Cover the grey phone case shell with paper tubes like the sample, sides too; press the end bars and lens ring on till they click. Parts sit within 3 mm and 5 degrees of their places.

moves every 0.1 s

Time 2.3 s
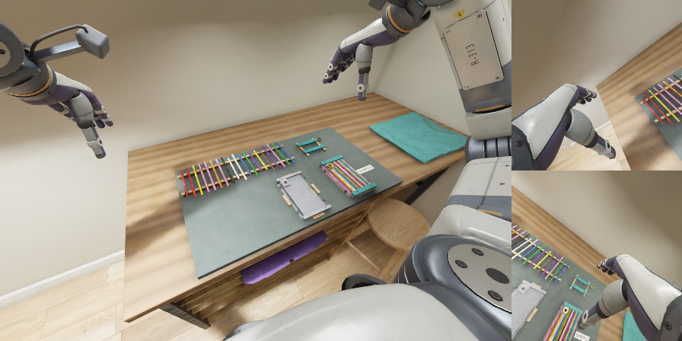C545 R553543365500600500456500590096t515488623i521606624m504606625r487607622l472604602e614553313 L421553326500600500544500410096t515512623i521394624m504394625r487393622l472396602e376534248

hold
B500495505
B500482517
B500466531
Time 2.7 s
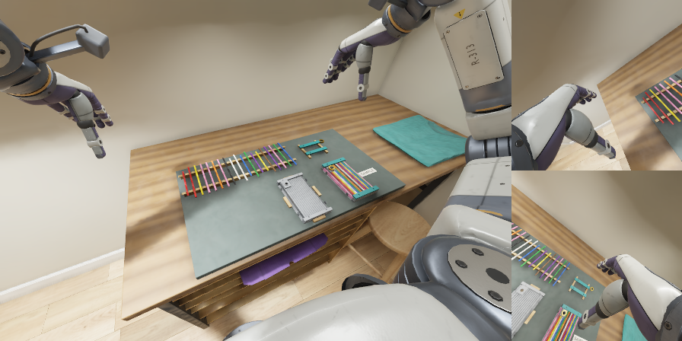C545 R553543365501600500456500590096t515488623i521606624m504606625r487607622l472604602e614553311 L421554326501600500544500410096t515512623i521394624m504394625r487393622l472396602e376534250

B499454542
B497450546
B496453543
B496464534
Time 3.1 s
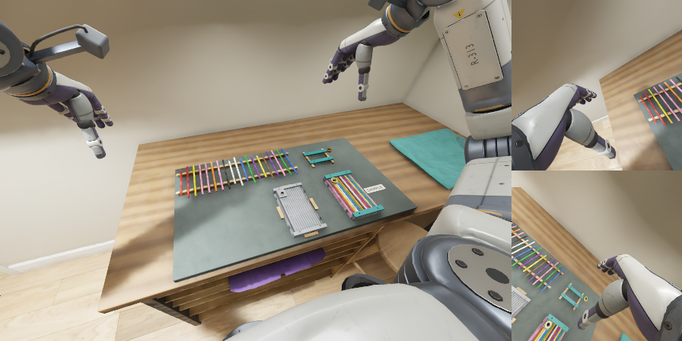C545 R553543365500600500456500590096t515488623i521606624m504606625r487607622l472604602e613553313 L421553326500600500544500410096t515512623i521394624m504394625r487393622l472396602e375534248

B497481519
hold
hold
hold
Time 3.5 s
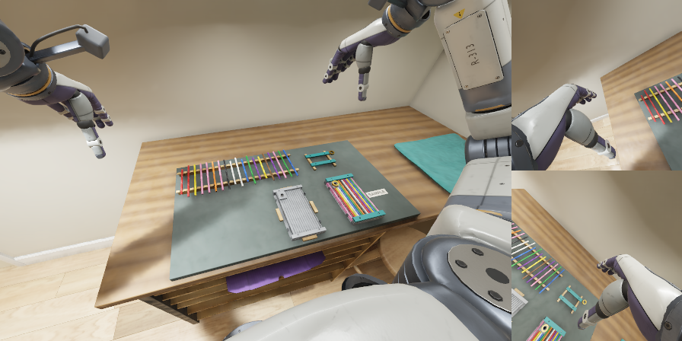C545 R553543365500600500456500590096t515488623i521606624m504606625r487607622l472604602e614553313 L421554326500600500544500410096t515512623i521394624m504394625r487393622l472396602e376534249

hold
hold
hold
hold
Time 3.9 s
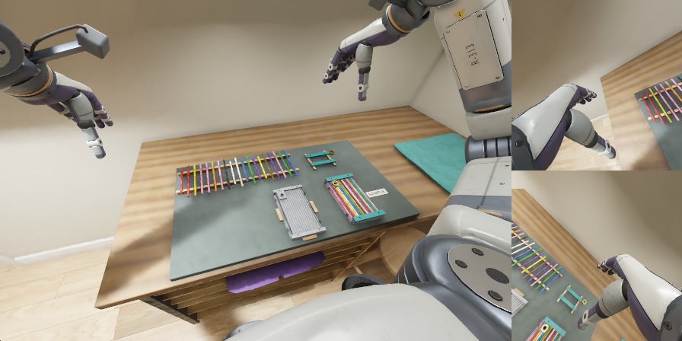C545 R553543365500600500456500590096t515488623i521606624m504606625r487607622l472604602e613553313 L421553326500600500544500410096t515512623i521394624m504394625r487393622l472396602e376534248

hold
hold
hold
R500501500e504495495 L500501500e499497499
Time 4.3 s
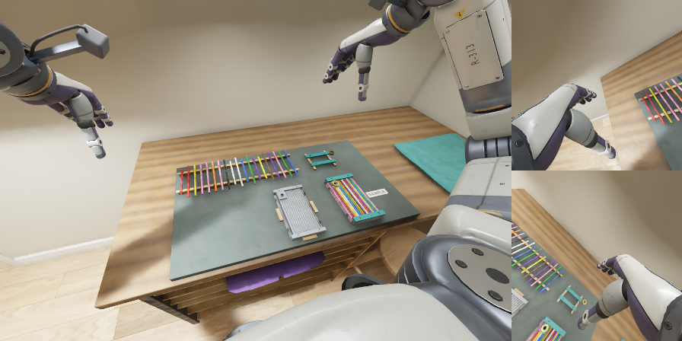C545 R553543365500600500456500590096t515488623i521606624m504606625r487607622l472604602e614553313 L421554326500600500544500410096t515512623i521394624m504394625r487393622l472396602e376534248

Re507491492 Le498495499
Re508488490 Le498494499
Re509486488 Le498494499
Re510483487 Le498493499
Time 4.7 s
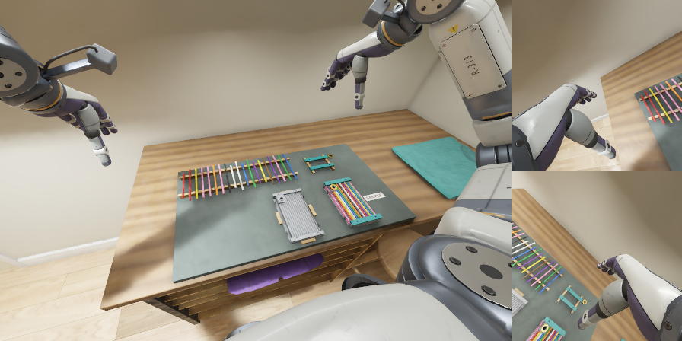C545 R553549365500600500456500590096t515488623i521606624m504606625r487607622l472604602e617554309 L421559326500600500544500410096t515512623i521394624m504394625r487393622l472396602e375538248

Re511480485 Le497491498
Re511477484 Le497490498
Re511475484 Le497489498
Re510473484 Le497489498
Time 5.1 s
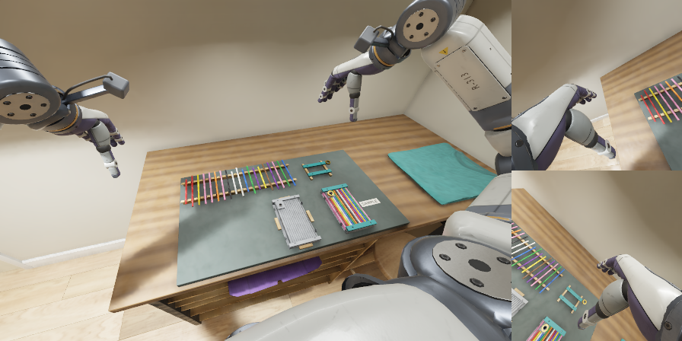C545 R553558365500600500456500590096t515488623i521606624m504606625r487607622l472604602e621553303 L421568326500600500544500410096t515512623i521394624m504394625r487393622l472396602e374542247

Re509471484 Le498489498
Re508471485 Le498489498
Re507472487 Le498489498
Re506472488 Le498489498
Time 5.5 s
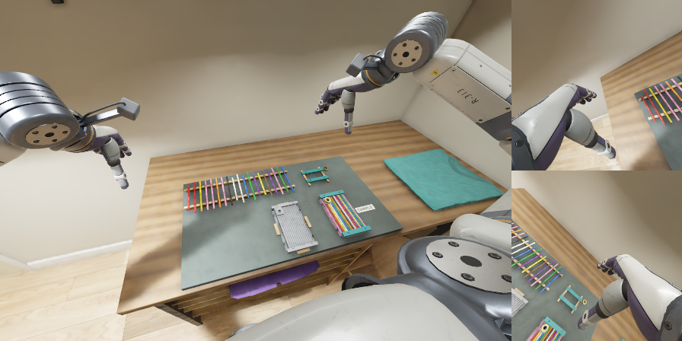C545 R553567365500600500456500590096t515488623i521606624m504606625r487607622l472604602e625550297 L421577326500600500544500410096t515512623i521394624m504394625r487393622l472396602e373546246

Re505473489 Le499490499
Re504475491 Le499490499
Re503479493 Le499491499
R500499500e502482495 L500500500e499492499
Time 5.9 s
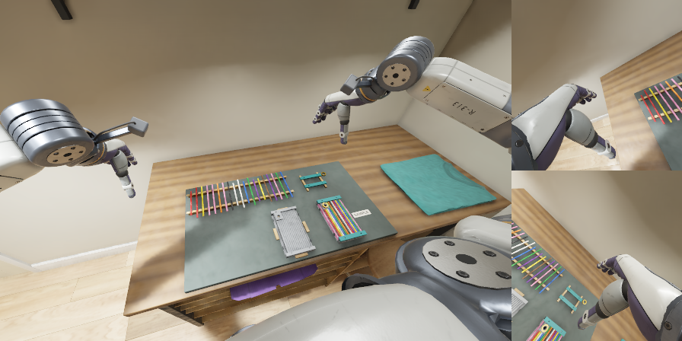C545 R553574365500600500456500590096t515488623i521606624m504606625r487607622l472604602e626547293 L421584326500600500544500410096t515512623i521394624m504394625r487393622l472396602e372549246

Re502485496 L500499500e499494499
Le500495500
hold
Re500496499
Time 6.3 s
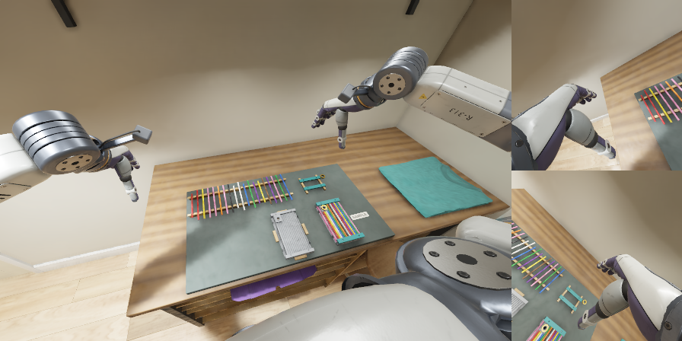C545 R553578365500600500456500590096t515488623i521606624m504606625r487607622l472604602e627546292 L421588326500600500544500410096t515512623i521394624m504394625r487393622l472396602e372551246

hold
hold
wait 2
Rm500499500
Ri498500500m500485500r500492501l500499501
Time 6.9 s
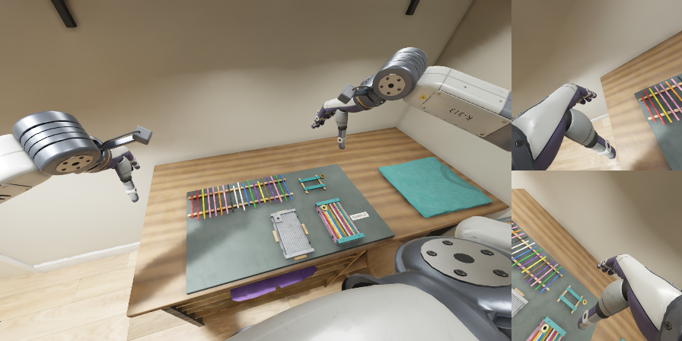C545 R553578365500600500456500590096t515488623i521606624m504606625r487607622l472604602e627546292 L421588326500600500544500410096t515512623i521394624m504394625r487393622l472396602e372551245

Ri496500500m500453485r500462496l502480507
Ri495500500m501444465r502437471l505448499
Rm502457453r502445450l507437471
Ri498500500m502481463r502472451l505457452
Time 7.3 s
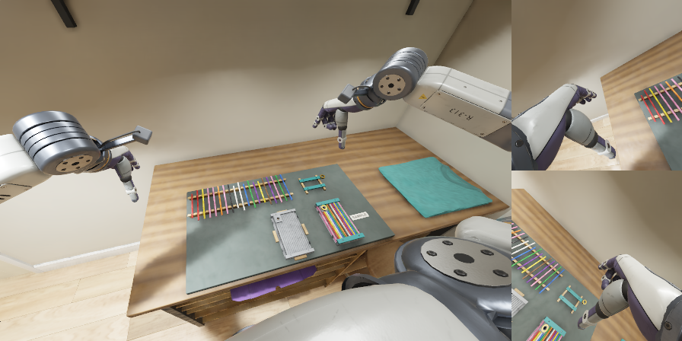C545 R553578365500600500456500590074t515488623i516605624m505549593r489545596l476553601e627546292 L421588326500600500544500410096t515512623i521394624m504394625r487393622l472396602e372551245

Rr501495472
Rl501500484
Rr500501497l501500498
Rr500500498l501500498 L497500499
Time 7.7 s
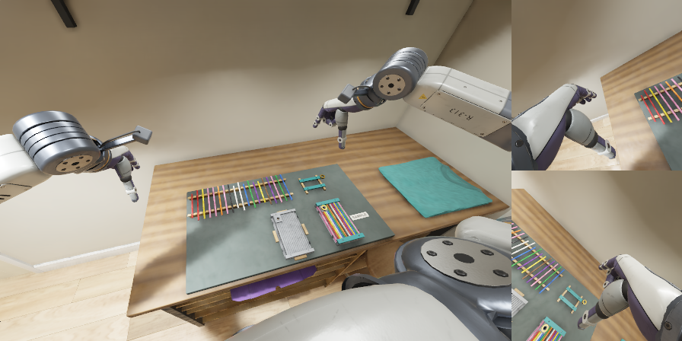C545 R553578365500600500456500590072t515488623i516605624m506543575r490540568l479538563e627546292 L421588326500600500544500410096t515512623i521394624m504394625r487393622l472396602e372551245

Rl500501497 L491500496
L484500492
L476500488
L470500486
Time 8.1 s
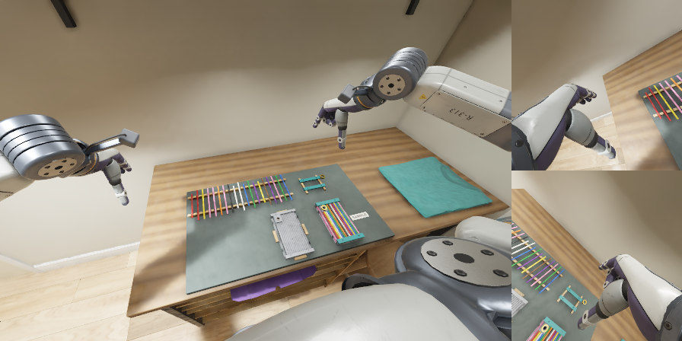C545 R553578365500600500456500590072t515488623i516605624m506543575r490540566l479539560e627546292 L415588323500600500544500410096t515512623i521394624m504394625r487393622l472396602e369552239

L469500486
L473500487
L480500491e494497480
L488499494
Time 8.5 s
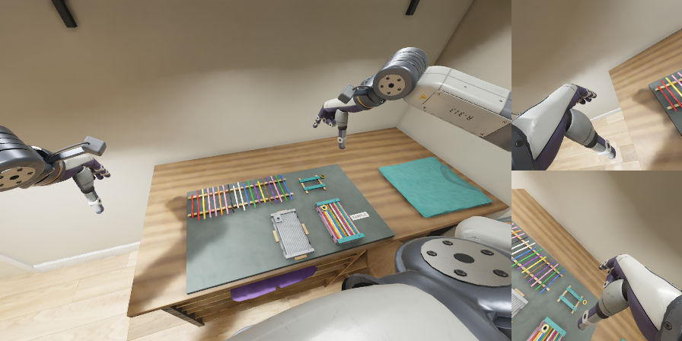C545 R553578365500600500456500590072t515488623i516605624m506543575r490540566l479539560e627546292 L404589318500600500544500410096t515512623i521394624m504394625r487393622l472396602e366552228

L495499498
hold
hold
hold
hold
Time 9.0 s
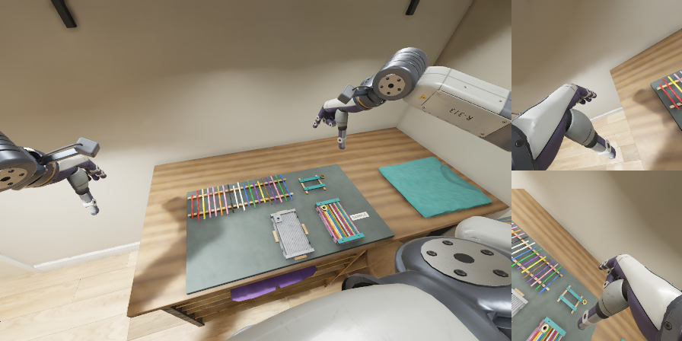C545 R553578365500600500456500590072t515488623i516605624m506543575r490540566l479539560e627546292 L402588317500600500544500410096t515512623i521394624m504394625r487393622l472396602e365552226

hold
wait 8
R499501499499500501500
R496502498498499502500
R494504496497498503500
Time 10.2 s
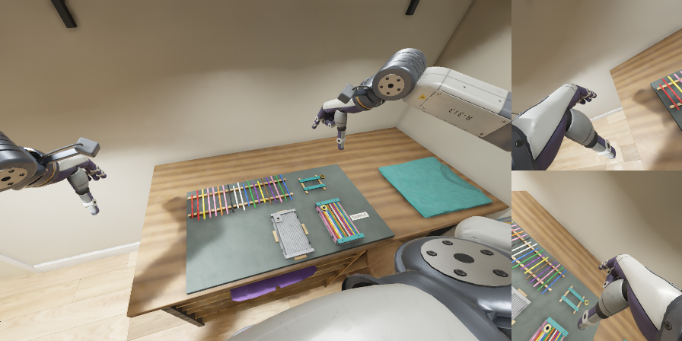C545 R552579365499600498456501590072t515488623i516605624m506543575r490540566l479539560e627546292 L402588317500600500544500410096t515512623i521394624m504394625r487393622l472396602e365552227

R491505494496498504500
R488506492494497506500
R486508490492497508500
R484508489491496509500
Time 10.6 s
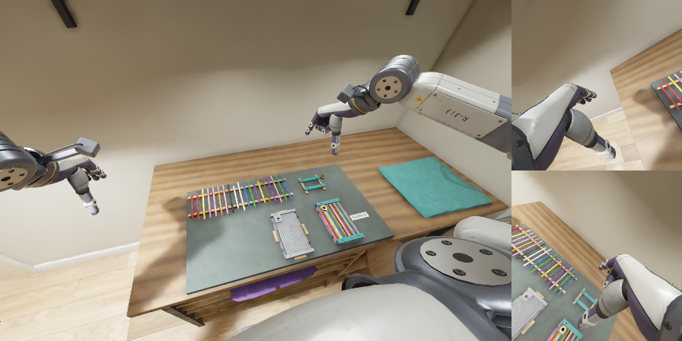C545 R546582360489599488451505587072t515488623i516605624m506543575r490540566l479539560e627546292 L402588317500600500544500410096t515512623i521394624m504394625r487393622l472396602e365552226

R481508487490496510500
R479507485489496512500
R478506484488497514500
R477504484487497515500
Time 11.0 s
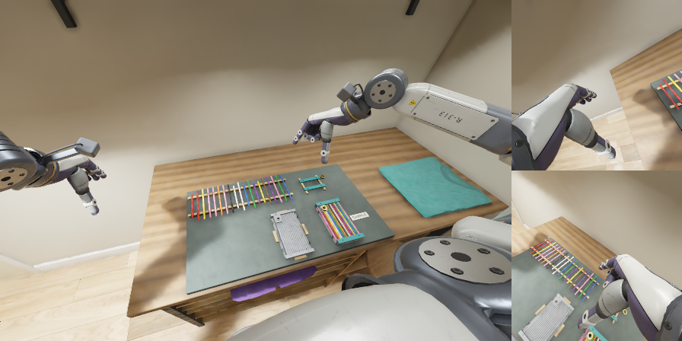C545 R537584353473592471445511583072t515488623i516605624m506543575r490540566l479539560e626547294 L402588317500600500544500410096t515512623i521394624m504394625r487393622l472396602e366552226

R476501484486498516500
R475499484485499518500
R475496485484499519500
R475493487483501520500
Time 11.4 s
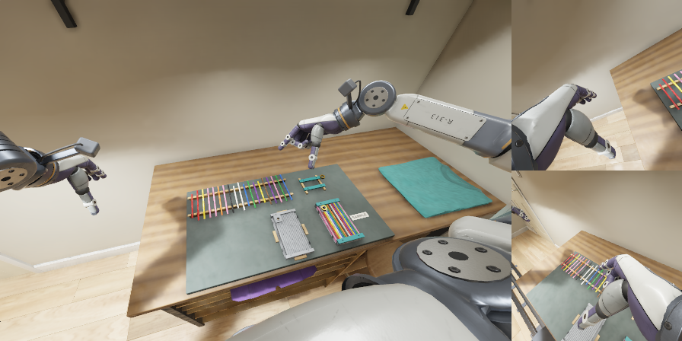C545 R525582346453573451440514579072t515488623i516605624m506543575r490540566l479539560e625549295 L402588317500600500544500410096t515512623i521394624m504394625r487393622l472396602e365552227

R476491490482503520500
R478489494481504521500
R480487499480506521500
R482486504479508521500
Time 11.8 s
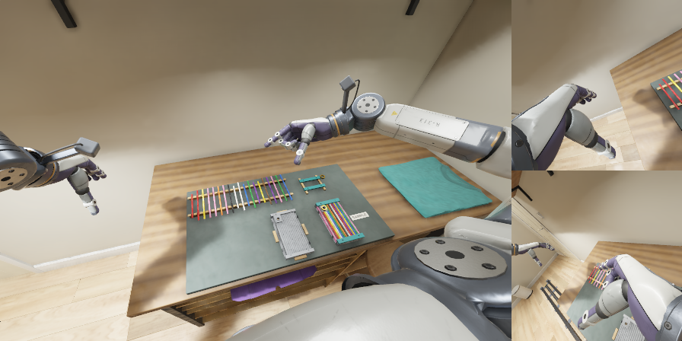C545 R515576343431540439441519579072t515488623i516605624m506543575r490540566l479539560e624551297 L402588317500600500544500410096t515512623i521394624m504394625r487393622l472396602e365552226

R485486509477510520500
R487486515475513520500
R489485523472516519500
R492484531467519519500e497505507
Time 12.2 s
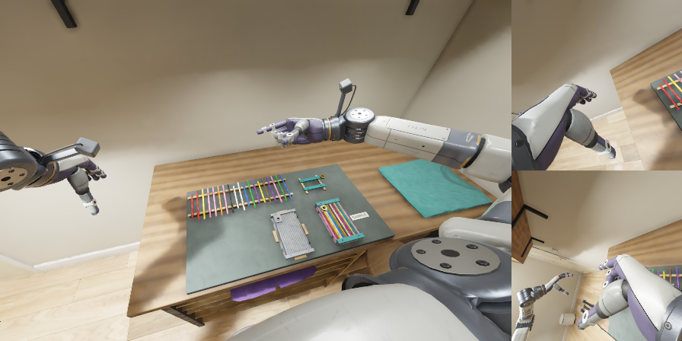C545 R509568351415495448450535579072t515488623i516605624m506543575r490540566l479539560e623554300 L402588317500600500544500410096t515512623i521394624m504394625r487393622l472396602e365552226

R495484538460521520500
R499486545454522521500
R503492548450522522500e496506508
R507500549447521523500e495503509
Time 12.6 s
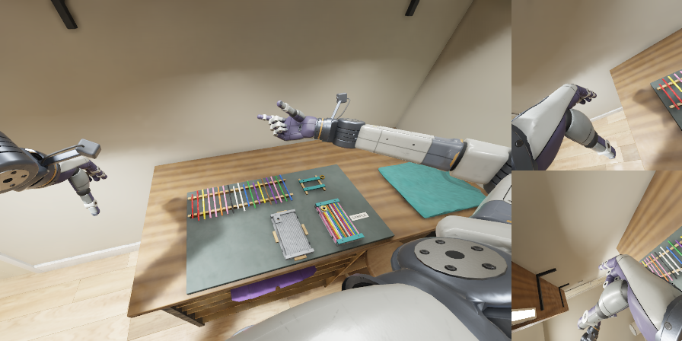C545 R509562372414449498457570556072t515488623i516605624m506543575r490540566l479539560e621557303 L402589317500600500544500410096t515512623i521394624m504394625r487393622l472396602e365552226

R510510548444520524500
R511522542443519523500
R512532534443518523500 L500500500
R511540527442518523500
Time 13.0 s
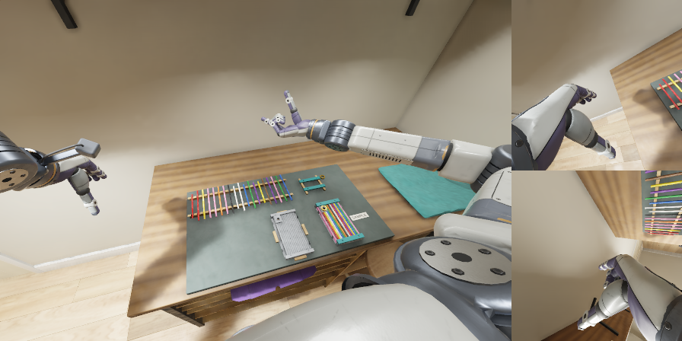C545 R515573392441452565439579504072t515488623i516605624m506543575r490540566l479539560e619560306 L402589317500600500544500410096t515512623i521394624m504394625r487393622l472396602e365552226

R508545518442517523500
R504545507444515524500
R500544498444514525500
R496538492445514525500
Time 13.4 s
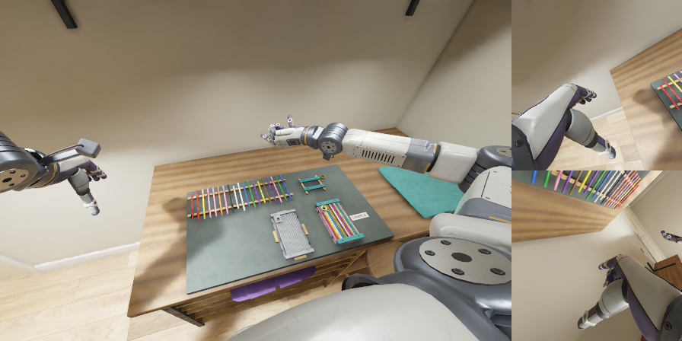C545 R517591395465498593417547469072t515488623i516605624m506543575r490540566l479539560e616562308 L402589317500600500544500410096t515512623i521394624m504394625r487393622l472396602e365552226

R491530486447514526500e495509505
R487525482449513525500
R487522478450512523500
R489520475450511518500
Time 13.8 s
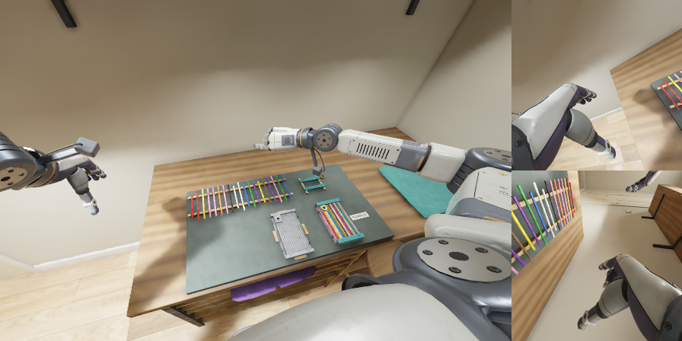C545 R512606386471563573404485476072t515488623i516605624m506543575r490540566l479539560e614565310 L402588317500600500544500410096t515512623i521394624m504394625r487393622l472396602e366552226

R498520475455508508500
R507518478465503499500
R514516482475499493500e498504501
R518514485482497491500e499504500
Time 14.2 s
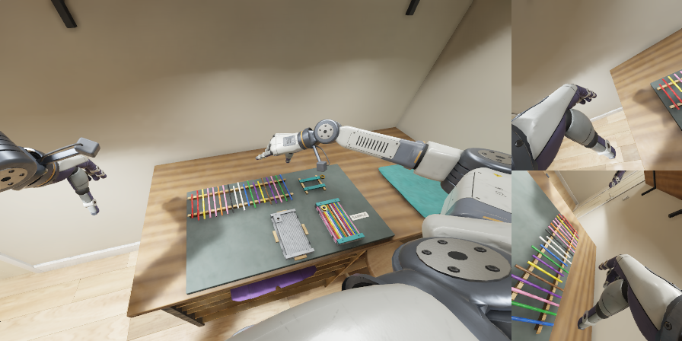C545 R516615376477590537403479489072t515488623i516605624m506543575r490540566l479539560e613567312 L402588317500600500544500410096t515512623i521394624m504394625r487393622l472396602e366552226

R520512486485496490500e500504499
R520508487487496490500e500501500
R520507487488496491500e500503499
R519505488490496492500
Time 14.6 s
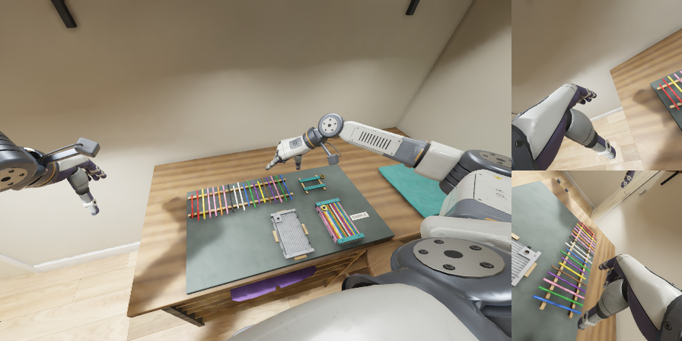C545 R525619369488598518401490486072t515488623i516605624m506543575r490540566l479539560e613568311 L402588317500600500544500410096t515512623i521394624m504394625r487393622l472396602e366552226

R517504489490496493500
R515502491491497494500
R513502491492497495500
R512501492494498495500e500503499
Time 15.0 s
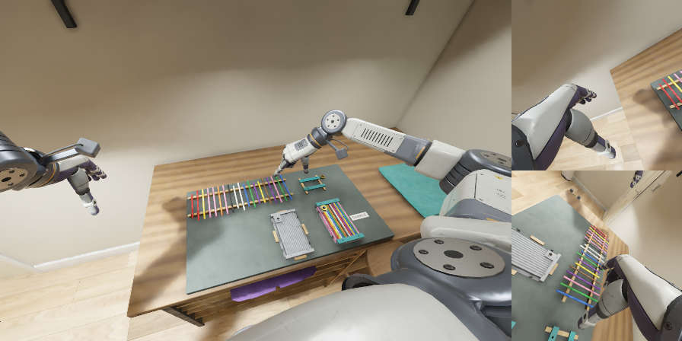C545 R532620365496600506402497482072t515488623i516605624m506543575r490540566l479539560e613567311 L402589317500600500544500410096t515512623i521394624m504394625r487393622l472396602e365552226

R510500493495498496500
R507500494496498497500
R505499497497499498500
R503500498
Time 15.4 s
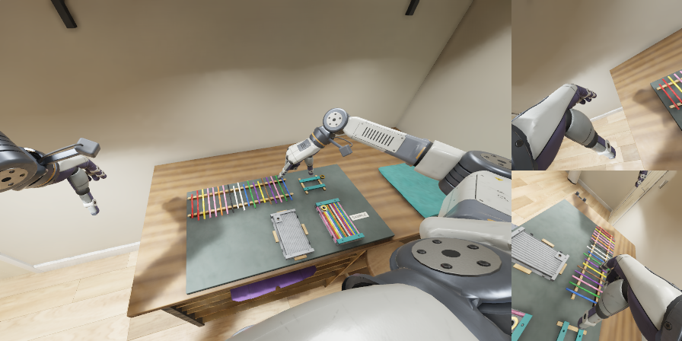C545 R535620363500600501402500481072t515488623i516605624m506543575r490540566l479539560e613568311 L402589317500600500544500410096t515512623i521394624m504394625r487393622l472396602e365552226

R501500499499500499500
hold
hold
R500503500t500503501i500497501
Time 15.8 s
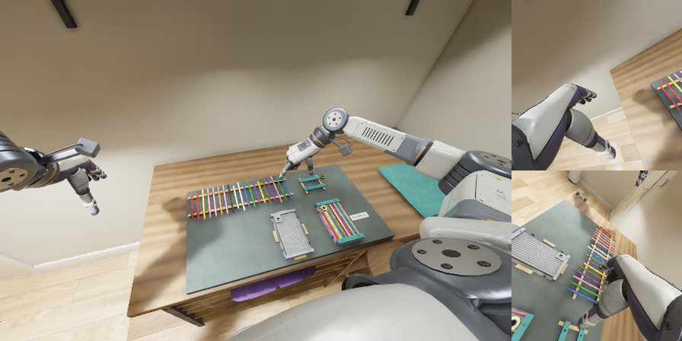C545 R535620362500600500402500480072t515488623i516605624m506543575r490540566l479539560e613568311 L402589317500600500544500410096t515512623i521394624m504394625r487393622l472396602e365552226

R500505500t500512501i499489501
R500506500
R500505501t500513500i500487500
R500504500t500511500i500487500
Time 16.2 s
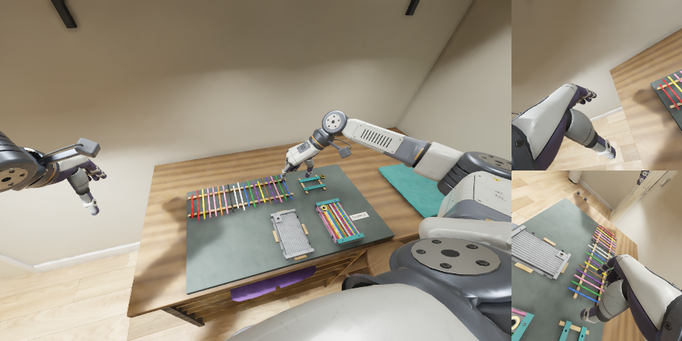C545 R535622363500600500402500480050t515502624i515591625m506543575r490540566l479539560e613569311 L402589317500600500544500410096t515512623i521394624m504394625r487393622l472396602e365552226

R500502500t500513500i500487500
Rt500514500i500487500
Rt500512500i500488500
Rt500510500i500488500
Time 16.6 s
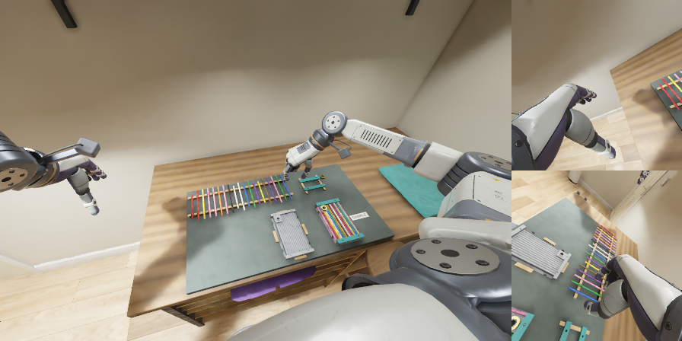C545 R535622362500600500402500480027t515517624i515575625m506543575r490540566l479539560e613569311 L402589317500600500544500410096t515512623i521394624m504394625r487393622l472396602e365552226

Rt500509500i500488500
Rt500509500i500489500
Rt500509500i501489500
Rt500510500i500495500
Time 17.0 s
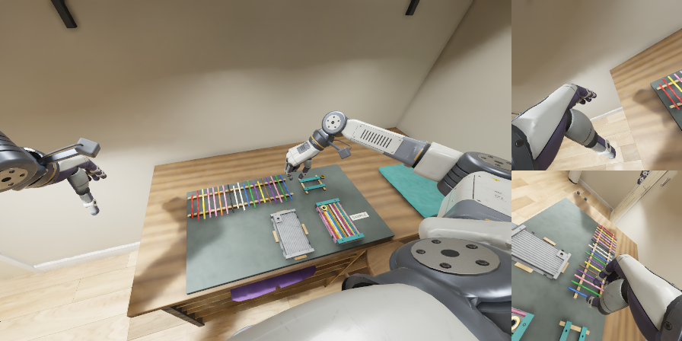C545 R535622362500600500402500480010t515528625i516561625m506543575r490540566l479539560e613569311 L402589317500600500544500410096t515512623i521394624m504394625r487393622l472396602e365552226

Rt500509500i501495500
Rt500504499i500495499m500500499r500500499l500500499
Rt501514495i503483494m500500497r500500497l500500497
R498501501t500502499i500498499m500501500r501500500l500500499
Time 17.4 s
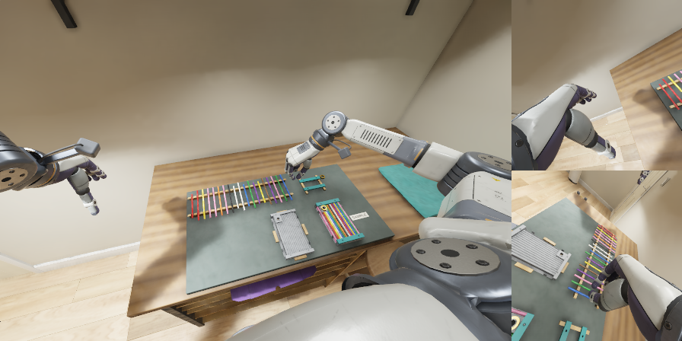C545 R535622363500600500402500480000t516538622i517551623m506543573r490540564l478539558e613569311 L402589317500600500544500410096t515512623i521394624m504394625r487393622l472396602e365552226

R494506505t501510497i501493497m500500499r500500499l501500499
R487512510t500505499i500498499m500500497r500500497l501501497
R478521517t501506498i501495498m500500497r500500497l501500497
R470528522t500503499i500498499m500500497r500500497l501500498
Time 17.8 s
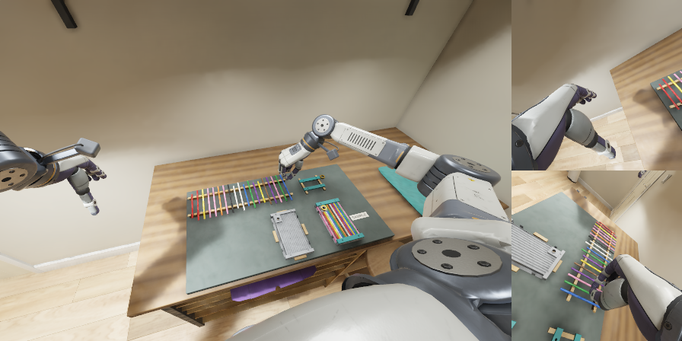C545 R528629368500600500402500480000t516540622i517552623m506544571r490540562l479540556e607574315 L402588317500600500544500410096t515512623i521394624m504394625r487393622l472396602e365552227

R468532524t500495502i499507502m500500504r500500504l500499504
R472531521t500498501i499504501m500500502r500500503l500500503
R482526513t500499501i500502501m499500500r500501501l500500501
R492517506t501507498i501494498m500500497r500500497l500500498
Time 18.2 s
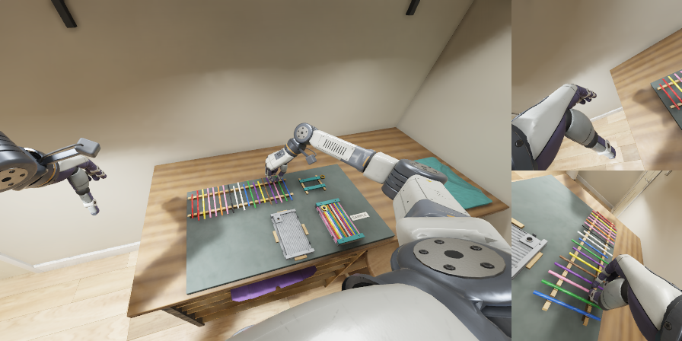C545 R518641375500600499402500480000t516538623i516555624m506544572r490540564l479539558e594583322 L402589317500600500544500410096t515512623i521394624m504394625r487393622l472396602e366552226

R498508502t501510497i502491497m500500497
Rt499496501i499504502m500500502r500500502l500500502
R501500500m500499503l500500502
hold
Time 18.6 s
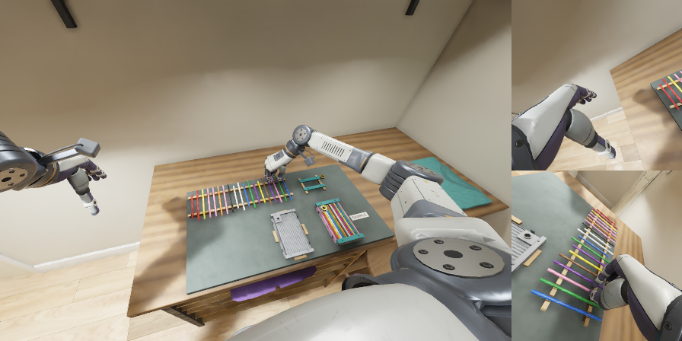C545 R518642375500600500402500480000t515537624i516557625m506543573r490540565l479539559e593584322 L402589317500600500544500410096t515512623i521394624m504394625r487393622l472396602e365552226

R500502500m500500502l500500501
R500506500500499501500i500501500
R501510499
R501510499
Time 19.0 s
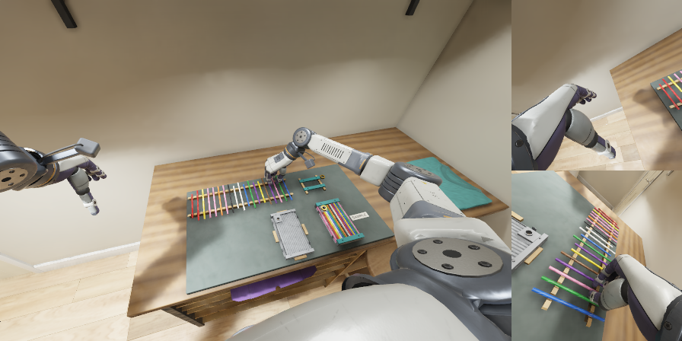C545 R518645375500600500402500479000t515536624i516558626m506543574r490540566l479539559e592586322 L402589317500600500544500410096t515512623i521394624m504394625r487393622l472396602e365552226

R500507500
hold
R500501500
R500501500t500502500i500498500
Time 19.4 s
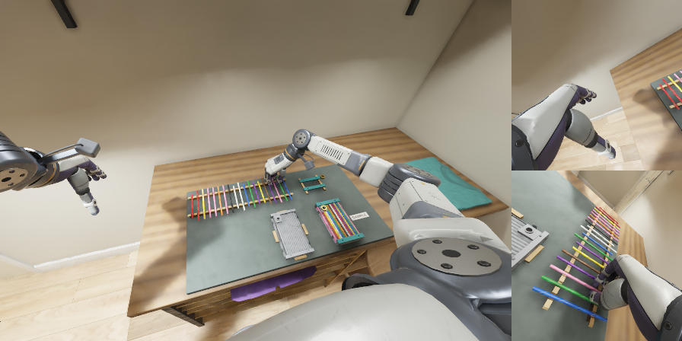C545 R518646375499600500402500480000t515536624i516558625m506543574r490540566l479539559e592586322 L402589317500600500544500410096t515512623i521394624m504394625r487393622l472396602e365552226

Rt500504500i500496500
Rt500504500i500495500
Rt500504500i500495500
Rt500501499i500498499m500500499
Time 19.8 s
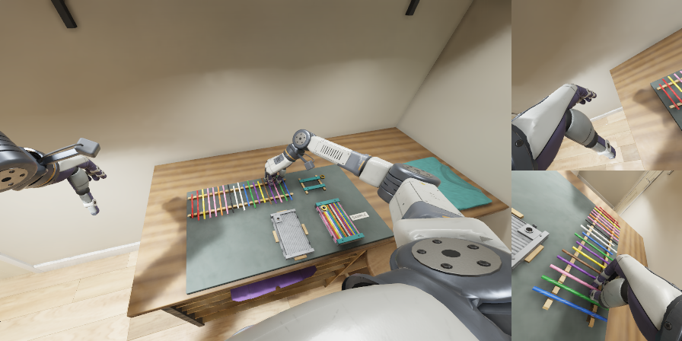C545 R518646375499600500402500480000t515538625i516555626m506543574r490540566l479539559e592586322 L402589317500600500544500410096t515512623i521394624m504394625r487393622l472396602e365552226

Rm500500498r500500499l500500499
Rt501501499
Rm500500498r500500498l500500498
hold
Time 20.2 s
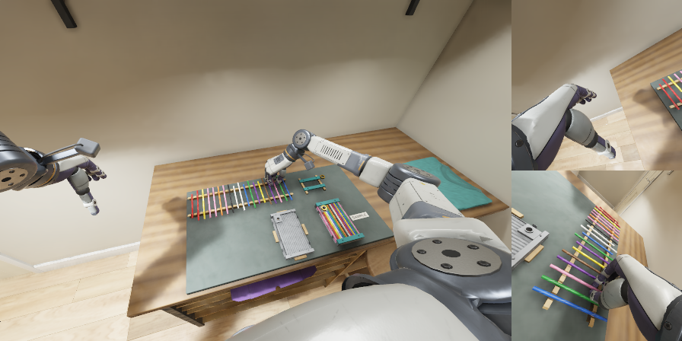C545 R518646375500600500402500479000t515537624i516555625m506544572r490540564l478539558e592586322 L402589317500600500544500410096t515512623i521394624m504394625r487393622l472396602e365552226

hold
R500494499
R501486498t500502500
R506481487501500501500
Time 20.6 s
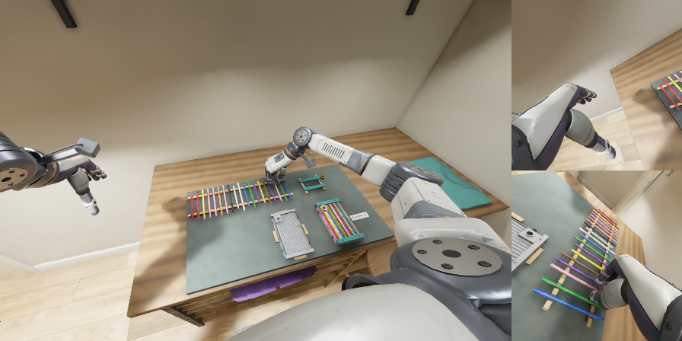C545 R518643374499600500402499480000t515537624i516555625m506544572r490540564l478539557e593585321 L402589317500600500544500410096t515512623i521394624m504394625r487393622l472396602e366552226

R514481470503500502500e535482482
R520487457504500504500e546476472
R523495452504500505500
R523500450504500505500
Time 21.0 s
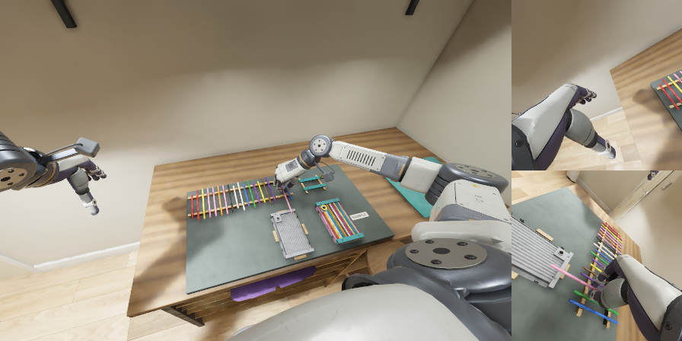C545 R525638359495600506402496479000t515537624i516555625m506544572r490540564l478539557e610576312 L402588317500600500544500410096t515512623i521394624m504394625r487393622l472396602e365552227

R523500450505500505500
R522500451505500506500
R522501451505500506500
R518503462504500504500
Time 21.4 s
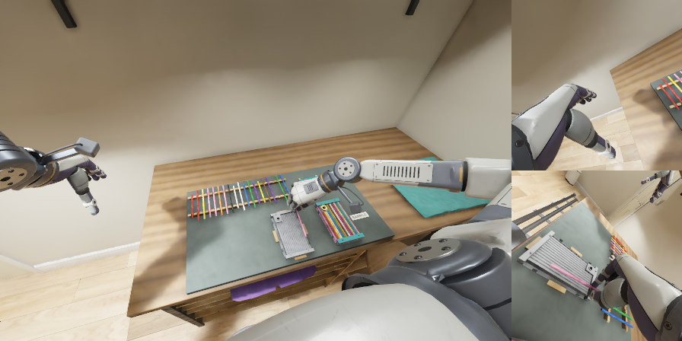C545 R536638336486598514403489479000t515537624i516555625m506544572r490540564l478539557e624557298 L402588317500600500544500410096t515512623i521394624m504394625r487393622l472396602e365552227

R512505476
R505505488
hold
R500501500
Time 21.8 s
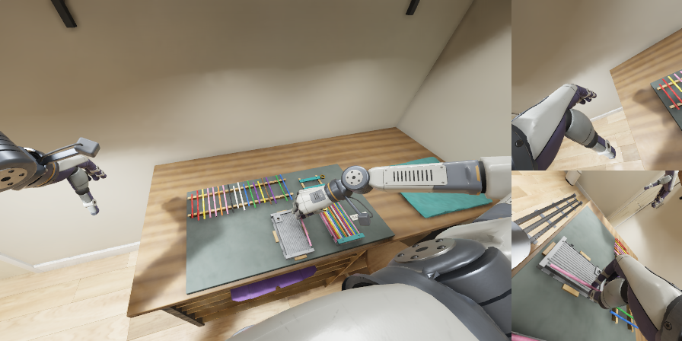C545 R538640332485598515403489479000t515537624i516555625m506544572r490540564l478539557e625550296 L402588317500600500544500410096t515512623i521394624m504394625r487393622l472396602e366552226

hold
R500500500
R500501500499499500500
R500501500498498500500
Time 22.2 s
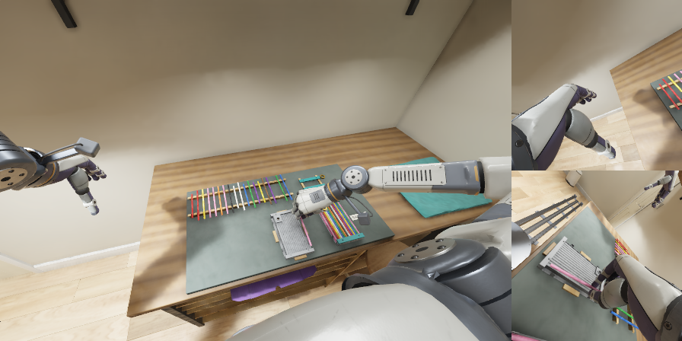C545 R538640332485598514403489479000t515537624i516555625m506544572r490540564l478539557e625550296 L402588317500600500544500410096t515512623i521394624m504394625r487393622l472396602e365552227

R501502500
R501503499
R500505499
R500508499
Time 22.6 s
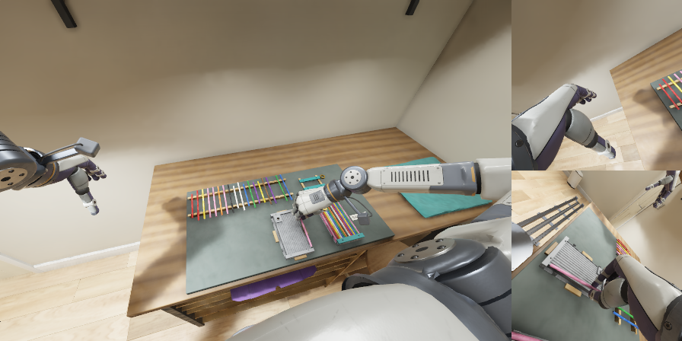C545 R538641332485598513403488477000t515537624i516555625m506544572r490540564l478539557e625552296 L402588317500600500544500410096t515512623i521394624m504394625r487393622l472396602e365552226

R500509499
R500508499
R501506499
R501503498
